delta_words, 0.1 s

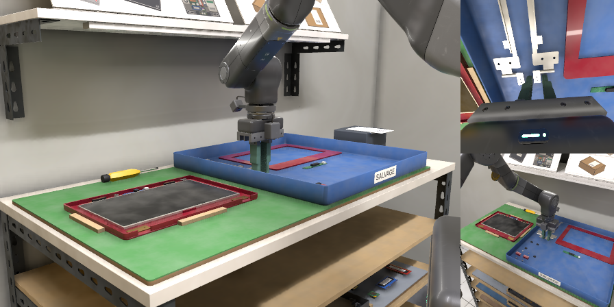R 70 239 1007, 0 100 0, 71 0 70, 20. Base. Camera 1064, 0 20 98, 100 0 0

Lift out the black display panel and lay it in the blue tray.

R near 2 tipaway 0 open 8 B500500500
